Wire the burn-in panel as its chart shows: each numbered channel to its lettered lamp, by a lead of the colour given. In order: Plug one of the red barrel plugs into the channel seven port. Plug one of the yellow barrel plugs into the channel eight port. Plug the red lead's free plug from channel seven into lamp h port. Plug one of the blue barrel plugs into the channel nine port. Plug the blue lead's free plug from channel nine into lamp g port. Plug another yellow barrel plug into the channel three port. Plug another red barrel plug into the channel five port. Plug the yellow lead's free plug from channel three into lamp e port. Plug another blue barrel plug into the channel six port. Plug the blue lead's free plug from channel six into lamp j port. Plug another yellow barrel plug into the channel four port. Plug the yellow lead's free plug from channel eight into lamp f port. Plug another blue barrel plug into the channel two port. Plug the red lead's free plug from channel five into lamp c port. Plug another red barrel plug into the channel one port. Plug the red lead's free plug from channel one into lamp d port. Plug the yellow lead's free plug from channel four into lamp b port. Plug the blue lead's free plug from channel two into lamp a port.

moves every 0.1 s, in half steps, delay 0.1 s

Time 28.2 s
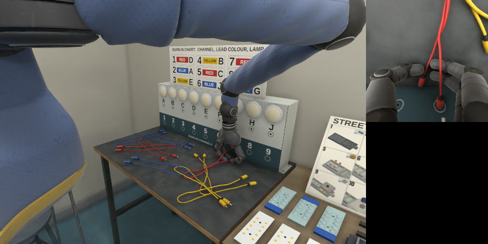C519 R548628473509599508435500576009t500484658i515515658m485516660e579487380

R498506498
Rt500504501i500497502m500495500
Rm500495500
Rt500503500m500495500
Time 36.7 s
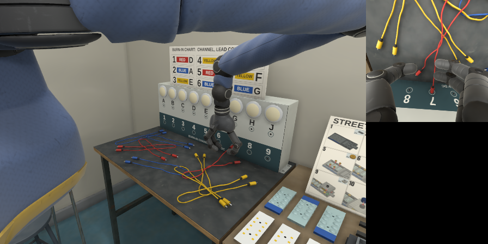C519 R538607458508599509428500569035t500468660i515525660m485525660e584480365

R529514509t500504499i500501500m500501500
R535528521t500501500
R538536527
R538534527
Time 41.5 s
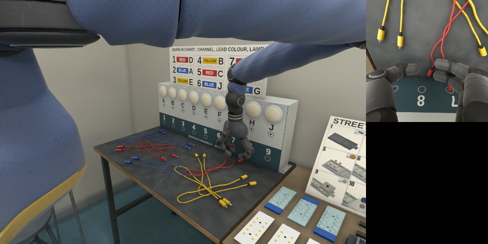C519 R552614459510599509433500575030t500472659i515525660m485526660e586486361

hold
hold
R498500500500498500500t500502500i500499500m500499500
R497514508500490500500t500506500i500495500m500495500
R497528516500480500500
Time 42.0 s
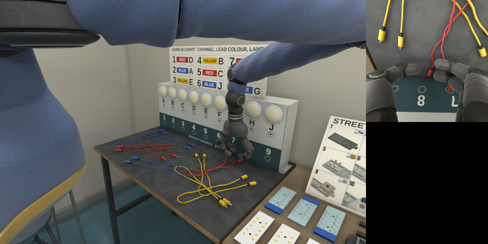C519 R552614459509599509432500574029t500473659i515525660m485525660e586487362

R499536518500474500500i500495500m500495500
R497536518500476500500t500498500i500499500m500499500
R496538509500486500500t500501499i500498499m500498499
R498536502t500501500i500499500m500499500
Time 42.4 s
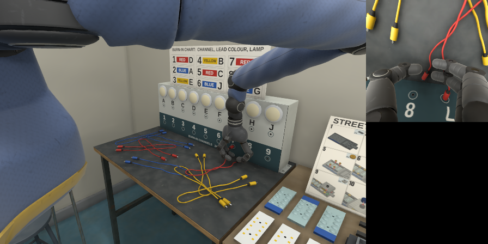C519 R551623463507599509421500561021t500477659i515520660m485520660e584490366

R498526498t500502499i500497499m500497499
R498514498t500505497i500494498m500494498
R506504491t500501500i500499500m500499500
R513502484i500501501m500501501
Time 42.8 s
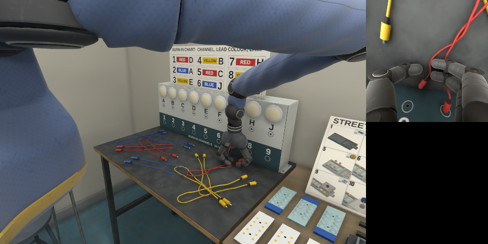C519 R552628463507599509421500561013t500481657i515516659m485517659e584493365

R508504489i500503502
R503508496i500503502m500502501
hold
Rt500504500i500499502m500496500
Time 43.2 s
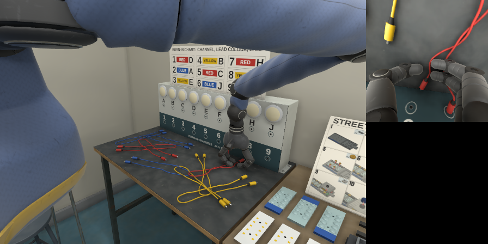C519 R553628462507599510421500561016t500480658i515518658m485520660e585493364

Rt500505501i500498502m500495500
Rm500495500
R501506496t500503501i500498503m500495500
Rt500503500i500497502m500494499
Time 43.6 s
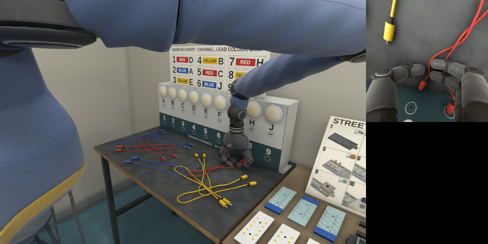C519 R553628462507599510421500561009t500485658i515517658m485516661e585493364

hold
Rt500503501i500502502m500494500
Rt500503501m500495500
Rt500503501m500495500
